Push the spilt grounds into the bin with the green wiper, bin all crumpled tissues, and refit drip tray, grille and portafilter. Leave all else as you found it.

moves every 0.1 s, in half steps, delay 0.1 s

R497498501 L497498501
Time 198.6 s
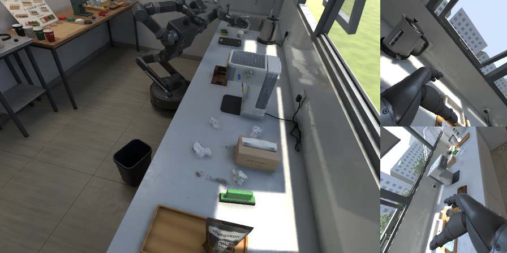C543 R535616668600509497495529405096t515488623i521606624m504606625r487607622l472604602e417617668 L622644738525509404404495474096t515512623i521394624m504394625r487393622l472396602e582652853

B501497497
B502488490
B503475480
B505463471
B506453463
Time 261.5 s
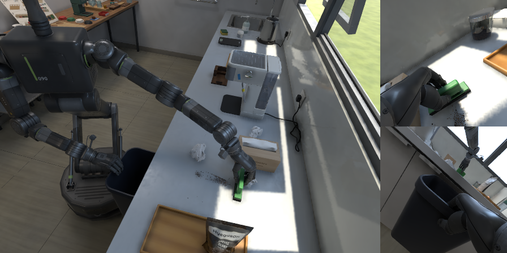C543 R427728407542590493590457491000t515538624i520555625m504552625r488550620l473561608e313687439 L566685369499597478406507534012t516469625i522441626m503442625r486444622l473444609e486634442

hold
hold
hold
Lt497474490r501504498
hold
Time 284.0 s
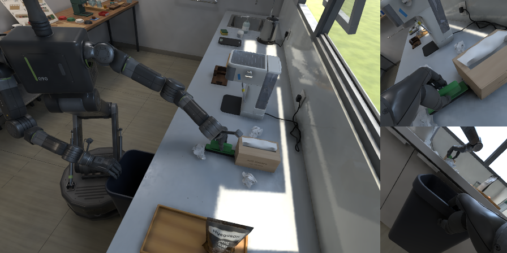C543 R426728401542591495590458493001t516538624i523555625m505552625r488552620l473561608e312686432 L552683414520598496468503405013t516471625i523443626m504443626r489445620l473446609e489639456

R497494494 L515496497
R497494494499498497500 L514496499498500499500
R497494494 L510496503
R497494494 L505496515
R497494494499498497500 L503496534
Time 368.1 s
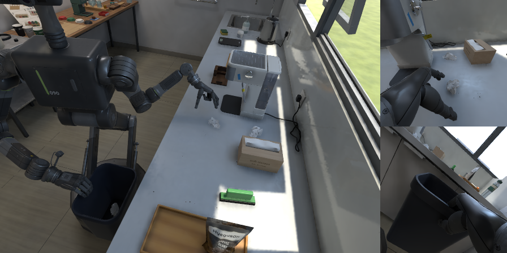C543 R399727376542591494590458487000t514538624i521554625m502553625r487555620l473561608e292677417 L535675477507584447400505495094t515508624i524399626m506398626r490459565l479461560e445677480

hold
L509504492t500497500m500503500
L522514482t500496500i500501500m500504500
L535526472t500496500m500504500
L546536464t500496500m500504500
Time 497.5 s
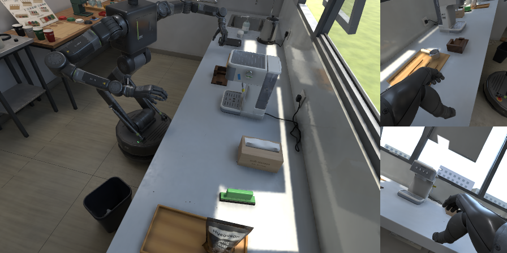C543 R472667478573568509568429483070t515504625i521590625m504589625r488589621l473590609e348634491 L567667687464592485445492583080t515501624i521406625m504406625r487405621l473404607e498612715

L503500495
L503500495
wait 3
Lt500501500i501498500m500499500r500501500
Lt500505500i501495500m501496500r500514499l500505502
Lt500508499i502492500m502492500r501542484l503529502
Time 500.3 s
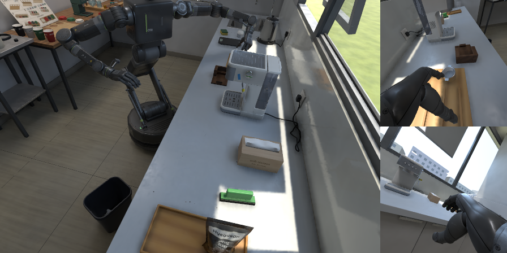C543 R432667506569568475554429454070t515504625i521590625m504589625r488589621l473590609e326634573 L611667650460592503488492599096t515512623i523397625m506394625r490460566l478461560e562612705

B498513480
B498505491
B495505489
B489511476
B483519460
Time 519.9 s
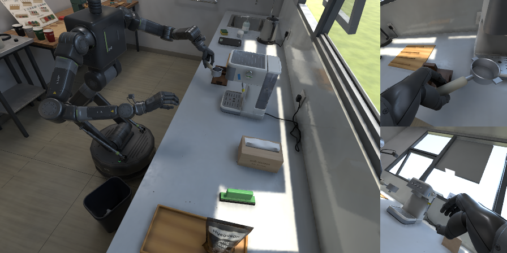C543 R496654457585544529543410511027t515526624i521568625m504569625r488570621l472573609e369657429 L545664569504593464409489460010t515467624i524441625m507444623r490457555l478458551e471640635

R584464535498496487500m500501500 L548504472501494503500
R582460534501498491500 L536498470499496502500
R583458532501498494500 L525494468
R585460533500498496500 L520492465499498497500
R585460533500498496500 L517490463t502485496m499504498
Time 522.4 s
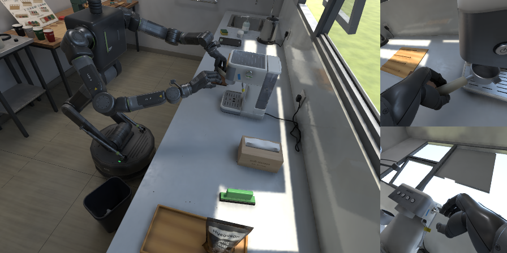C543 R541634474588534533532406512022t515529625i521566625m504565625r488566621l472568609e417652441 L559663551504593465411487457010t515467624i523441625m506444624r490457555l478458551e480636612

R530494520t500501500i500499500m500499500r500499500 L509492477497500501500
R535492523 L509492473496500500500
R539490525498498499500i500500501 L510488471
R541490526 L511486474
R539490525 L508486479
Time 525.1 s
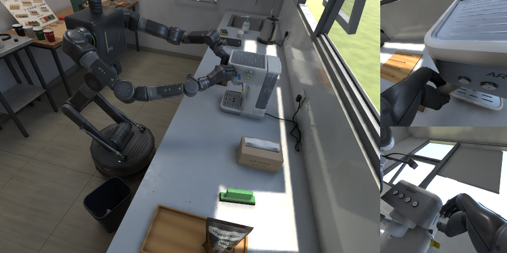C543 R561632486588534533532406513019t515530625i521564626m504565625r488564621l472567609e435644456 L565657540504593463410487459010t515467624i523440625m506444623r490457555l478458551e483629600

R497496505 L494492499
L494492499
R498496503501500498500 L494492499
R498498503 L497494501
R498498503 L501494503t500486496m500503499
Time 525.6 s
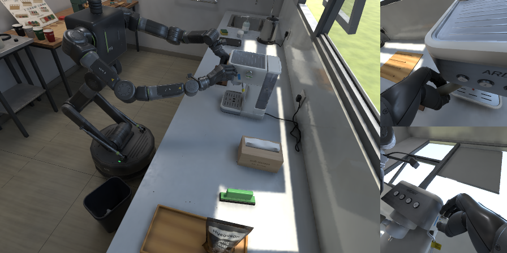C543 R561631487588534534531406512019t515530625i521564626m504565625r488564621l472567609e436645457 L564656540504593463410487458010t515467624i523441625m506444623r490457555l478458551e483629600

L502492501
R496496502 L500490500
hold
Lt501488496i498510496
Lm500502499
Lt501489497i499509497
Lt501486496i499510496
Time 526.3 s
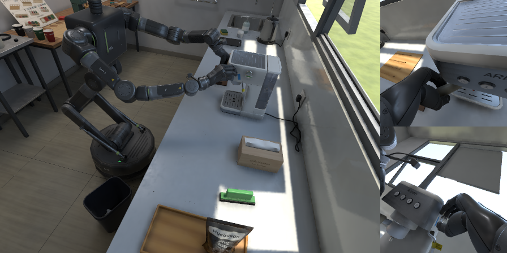C543 R561631488588534534531406512019t515530625i521564626m504565625r488564621l472567609e436645457 L565656540504593463410487459011t514468624i523441625m506444624r490456555l478458551e483628600

L497494501t501484495i499511496m500503498
hold
L496494502t501485495
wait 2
L496498502
Lt502484495m500504498
L496498500i499512496
Lt501483495
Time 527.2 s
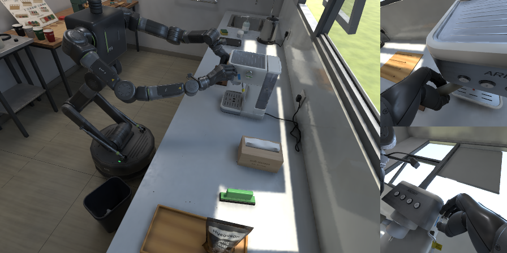C543 R561631488588534534531406512019t515530625i521564626m504565625r488564621l472567609e436645457 L564656540504593463410487459010t514468624i523441625m506444624r490456555l478458551e483629600

L495496497
L495494497t501484495m500503498
Lt501486496i498511496
L497494501t501487496m500503499
Lt501488497i498510496m500502499
hold
L497494501
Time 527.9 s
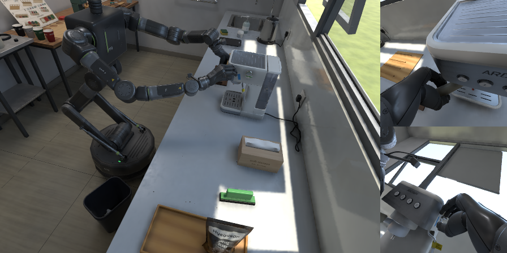C543 R561631488588534534531406512019t515530625i521564626m504565625r488564621l472567609e436645457 L564656540504593463410487458010t515468624i524441625m507444624r490457555l478458551e483629600

hold
Lt501489497i498509497
L497496501
Lm500502499
L497492501
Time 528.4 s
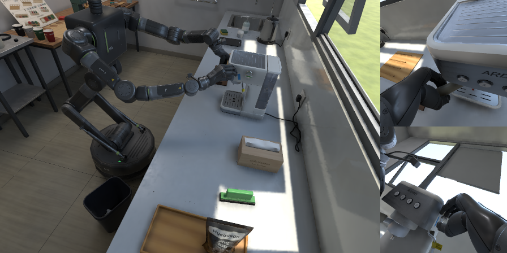C543 R561631488588534534531406512019t515530625i521564626m504565625r488564621l472567609e436645457 L564655540504593463410487458011t515468624i523441625m507444624r490457555l478458551e483629600

L497490501
L497490501
Li499509497
L494494499498496499500
L490494497498492499500e501494498
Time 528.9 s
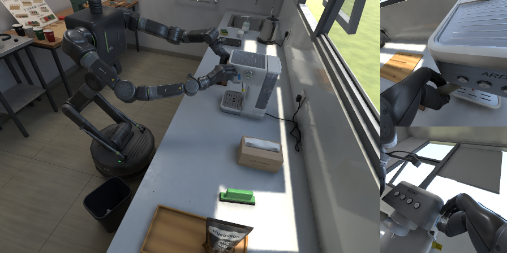C543 R561631488588534534531406512019t515530625i521564626m504565625r488564621l472567609e436645457 L564655540504593463410487457011t515468624i523441625m507444624r490457555l478458551e483629600

L487496495500490500500
L487494495500490500500
L487496495498490499500
L487496495498490499500
L487496495498488499500t501490497m499501499
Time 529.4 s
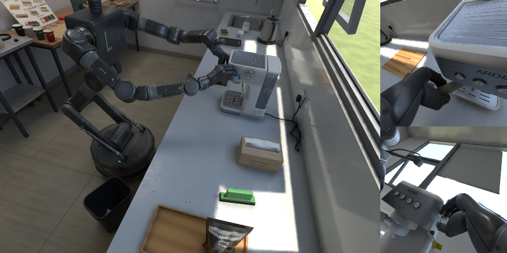C543 R561631488588534534531406512019t515530625i521564626m504565625r488564621l472567609e436644457 L561655538508593463415487449011t515468624i524440625m507444624r490457555l478458551e483629599

L487496495500488500500
L488496493500490500500
L490494494498490499500t501489497m500503499
L490496494498490499500t501487496i498510496
L489496496500490500500t502486496m500504498
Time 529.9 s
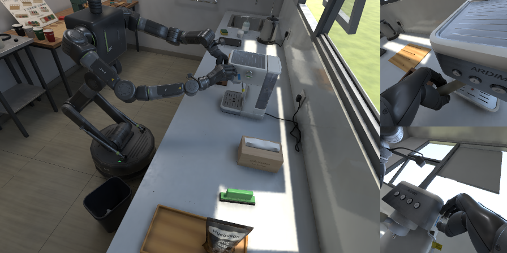C543 R561631488588534534531406512019t515530625i521564626m504565625r488564621l472567609e436644457 L559654537512593464421487440011t515468624i523441625m506444624r490457555l478458551e483629597

L490494497
L496494500
Lm500503499
hold
L497496501498498499500
L495496497498494499500
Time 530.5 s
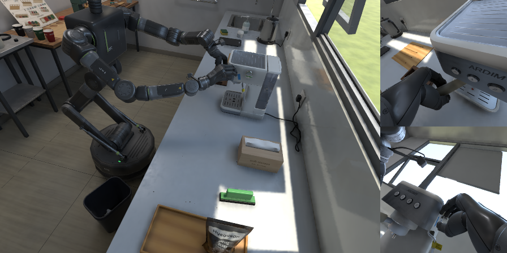C543 R561631488588534534531406512019t515530625i521564626m504565625r488564621l472567609e436644457 L558654536512593465422487438010t515467624i523440625m506444624r490457555l478458551e483629596

L490496494498490499500
L485496489499486497500
L482498487499480497500t501488496
L481498485498478499500
L482496483500478500500
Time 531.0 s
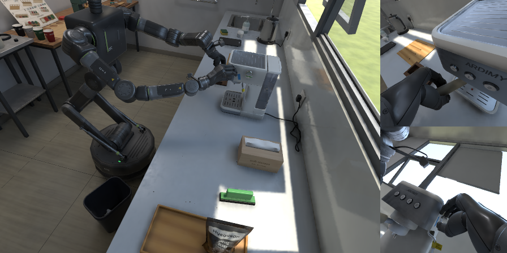C543 R561631488588534534531406512019t515530625i521564626m504565625r488564621l472567609e436644457 L555655534518593467431487428010t515468624i523441625m506444624r490457555l478458551e482630591

L484496484500478500500
L482496483500478500500t501485495i499511496
L483496481498476499500m500503498
L485496482498478499500t501484495i498512496m500504498
L487494486500484500500
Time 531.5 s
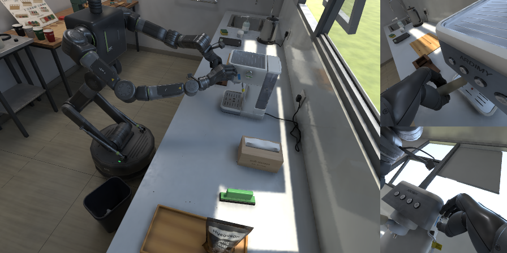C543 R561631488588534534531406512019t515530625i521564626m504565625r488564621l472567609e436644457 L552655529524593471449487415010t515467624i524441625m507444624r490457555l478458551e481628581

L491494492501488498500m499504498
hold
L496494500
Lt501485496i499511496
hold
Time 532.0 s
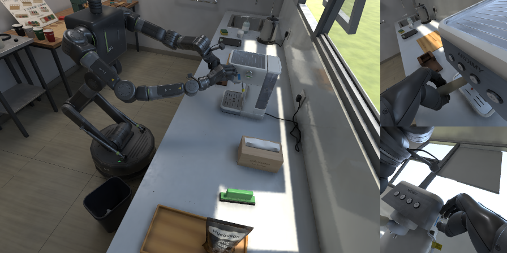C543 R561631488588534534531406512019t515530625i521564626m504565625r488564621l472567609e436644457 L551655527526593473455488412010t515467624i523441625m506444624r490457555l478458551e480627578

hold
L495496497498496499500t501487496i499510496m500503498
L492496493500490500500t500488497i499510497m500503499
L491496492500490500500t500490497i499509497m500502499
L491494492498490499500
L492494491500492500500t500491497i498509497m500502499
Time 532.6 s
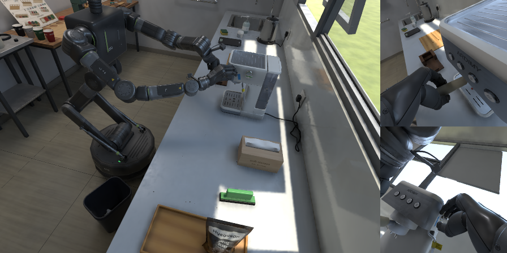C543 R561631487588534534531406512019t515530625i521564626m504565625r488564621l472567609e436644457 L550655525528593475460487409010t515467624i524440625m506444624r490457556l478458551e479626575

L490496490500494500500t500492498i498508497m500501499
L491496488e500486488
L490496485m500502499e502484489
L497496505t500491498i499510497m500503499e498506499
L498496508
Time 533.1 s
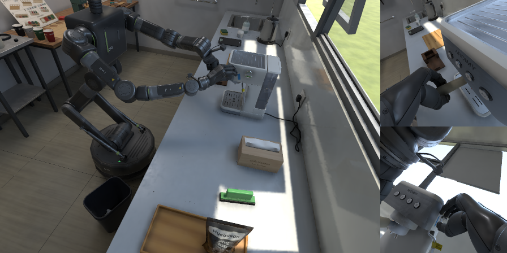C543 R561631488588534534531406512019t515530625i521564626m504565625r488564621l472567609e435645457 L549655524528593476464487408011t515467624i523439626m506443624r490456556l478458551e479625573

hold
hold
hold
hold
Lt500492498i499507498m500500499
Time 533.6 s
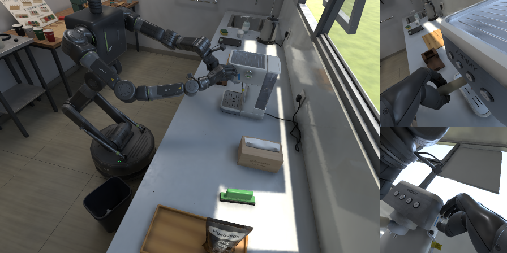C543 R561631487588534534531406512019t515530625i521564626m504565625r488564621l472567609e435644457 L550655524528593476464487408011t515468625i524441625m506444624r490457556l478458551e479625573

Lt500494498i499505498m500499500
L496494500t500495498r500501501
L495496497r500501502l501501501
R498496503 L494496494t501493498i499507498m500501500e503486495
R497496505 L495496493t501488497i498509497m500504499e503484495
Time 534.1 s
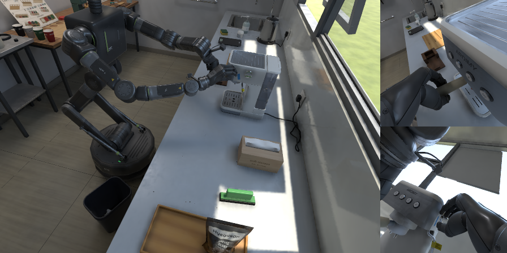C543 R561631488588534534531406512019t515530625i521564626m504565625r488564621l472567609e436644457 L549655524528593476464487408012t515467624i524439626m506442624r490457556l478459552e479624573

Lt501485495i498512496m499506497r499500500
R497498505 Ll500499499
Lt501487496
Ri501501500 Lt501489496m500504498r500500499
Li498511496
Ri501501500
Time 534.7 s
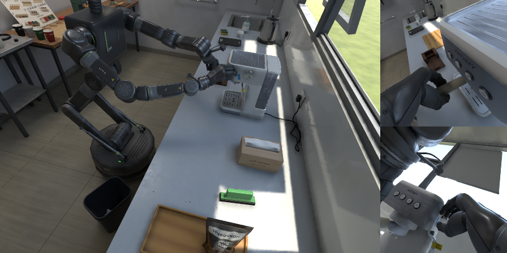C543 R561631487588534533531406512019t515530625i521564625m504565625r488564621l472567609e436645457 L549655523528593476464487408010t515467624i523440625m506444624r490457556l478458551e479624573

Lt501488496
Ri501501500 Lt501485496i499511496m500505498
Lt501484495i499512496
Ri501502500
Lt501485495i498511496
Lt501487496i498510497m499504498
Lt501488497m499503499
Lt501489497
Lt501490497
Lt501491497i499508497m500502498
R498496508i500502501 L496496495t501492498m500501499
Lt501493498e501490494
R499496509 L495494493t501491498i499509497m500503499
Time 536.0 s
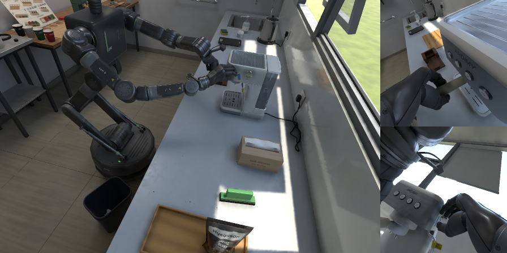C543 R561631487588534533532406512019t515530625i521564625m504565625r488564621l472567609e436645457 L549655523528593476464487408010t515467624i523439625m506443624r490457556l478458551e479623572

Ri501502501 L495494493t501489497i499511497m500504498
hold
Lt500491497i499510497
Lt500492498i499509497m500503499
Ri502503501 Lt500494498m500502499
hold
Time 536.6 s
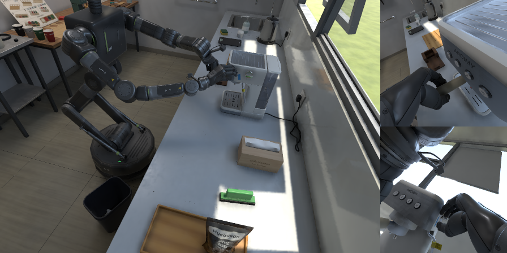C543 R561631487588534533532406512019t515530625i521564625m504565625r488564621l472567609e436645457 L549655522528593476464487408010t515466624i524439626m506443624r490457556l478458551e479623572

Lt500495499
Ri501503501
Lt500493498
Ri501504501 Lt500493498
hold
Lt500495498i499508497
hold
hold
Lt500492498i498511497
Ri502504501 Lt501487496i498513495m500505497
Lt501485496i498514495m500506497
Lt501487496i498513495
Li498512496m500505498
Lt501489496i498511496m500504498
Ri501504501 Lt501490497i499510497m500503498
Lt500491497
hold
L498494499t500491498i498511496
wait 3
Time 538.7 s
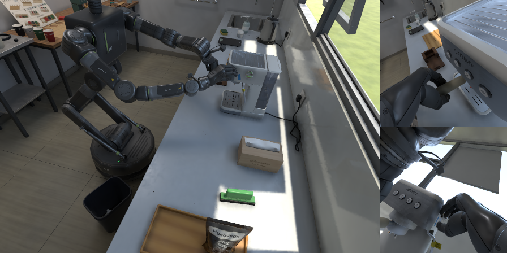C543 R561632487588534533532406512020t515530625i521565625m504565625r488564621l472567609e436645457 L549655522528593476464487408010t515466624i523439626m506443624r490457556l478458551e479623572

Ri501504500 Lt500492498i499510497m499503499
Lt500493498i499509497m499502499
hold
Lt500494498m500502499
L498496499t500495499i499507498
Lt500498500i500503500m500501500
Ri501503501 Lt500501500i500499500m500499500
Lt500501500i500499500m500499500
R497496512 Lt500502499i500499499m500498499
Lt500502500i500499500m500498500
Ri502503502 L498498499t500505500i500496499m500494500r500500501l500500501
Lt500510500i500490499m500487500r500501502l501502503
Lt500514500i500485498m500480500r500502508l501503504
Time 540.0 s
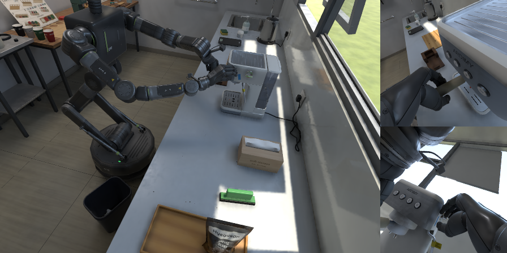C543 R561632487588534533532406512020t515530625i521565626m504565625r488564621l472567609e436645458 L549654522528593476464487408020t515470624i524434626m506438625r490457556l478458551e479622572

Li500487499m500486500r500502506l500501504
Ri501503500 Li500495500m500494501r500502510l500501502
Li500501501r500501509l500500502
Lr500501508
Lm500501500r500499507l501500502
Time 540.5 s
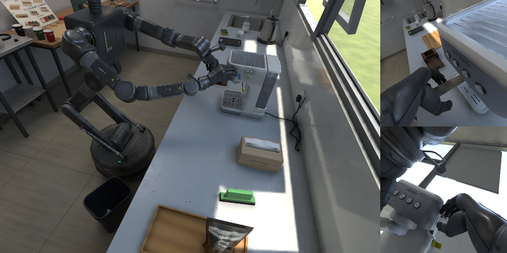C543 R561632488588534533532406512020t515530625i522565626m504565625r488564621l472567609e436645458 L549653521528593476464487408046t514483624i524422625m506422625r490461566l478461556e479622571

R499496506i500502500
R496496502 Ll500500502
R491496495 Ll500500502
R486498485 L497506505
R480498475i500499500 L493502505r500499503e505502507
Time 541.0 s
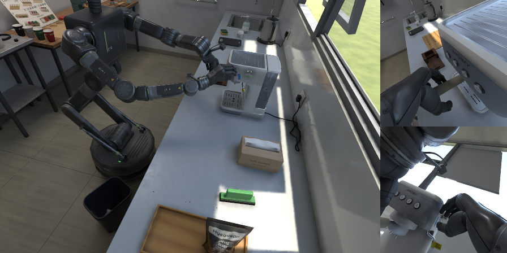C543 R560631487588534534531406512021t515530625i522566626m504565625r488564621l472567609e434645456 L548653522528593476464487408045t514483624i524423625m506423625r490461569l478461559e479621571

R468500472i500498500 L486490508e508500514
R450502474 L480478511e508502518
R432506477 L467468520r500500497e513500530
R419506481 L456462528r500500495e516490548
R413508482 L443464539r500500498e526456575
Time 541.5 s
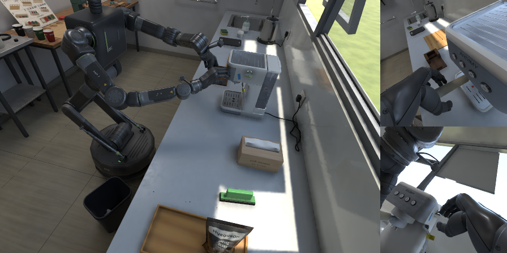C543 R550633480588534533531406512020t515530625i522565626m504565625r488564621l472567609e425649447 L544649524528593476464487408046t514483624i524423625m506423625r490460571l479461560e481622577

R413510482 L432470551r500500498e527426594
R421510485 L427476559r500500499e518420593
R427506486 L427476559e508426578
R444508489 L440482548e501446558
R463504492 L460486533e498464536
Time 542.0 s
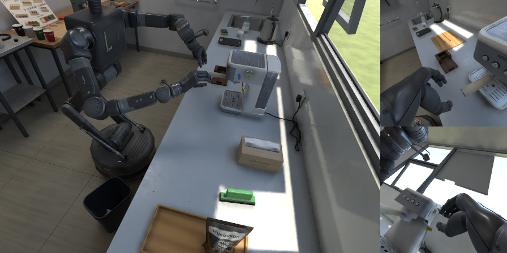C543 R526636475588534533531406512020t515530625i522565626m504565625r488564621l472567609e402657436 L525641538530592476464487408045t514483624i524423625m506423625r490460567l479461560e486603602

R482502499 L481494517e498482520
R495498501 L494496506
hold
hold
hold
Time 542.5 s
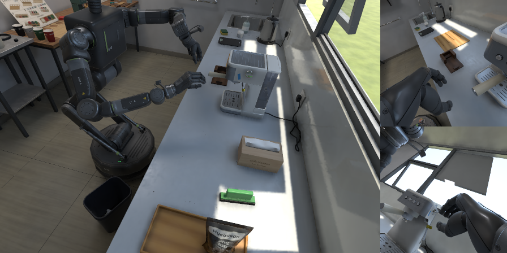C543 R522636474588534534531406512020t515530625i522565626m504565625r488564621l472567609e399658435 L521640540528593476464487408045t514483624i524423625m506423625r490460567l479461560e486601604

hold
hold
R500498504
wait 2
R499496502
hold
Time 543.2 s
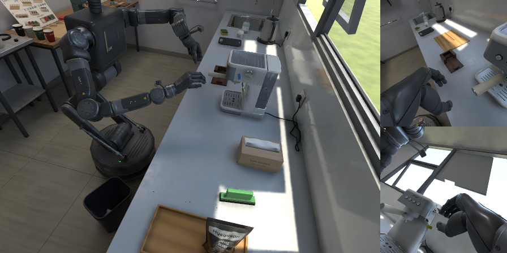C543 R523636474588534534531406512020t515530625i522565626m504565625r488564621l472567609e400658436 L521640540528593476464487408045t514483624i524423625m506423625r490460567l479461560e486601604

hold
hold
hold
hold
hold
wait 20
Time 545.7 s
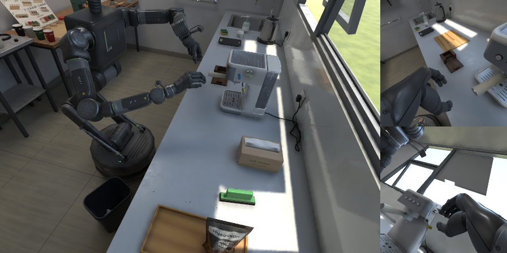C543 R523636474588534534531406512020t515530625i522565626m504565625r488564621l472567609e400658436 L521640540528593476464487408045t514483624i524423625m506423625r490460567l479461560e486601604

hold
hold
hold
hold
hold
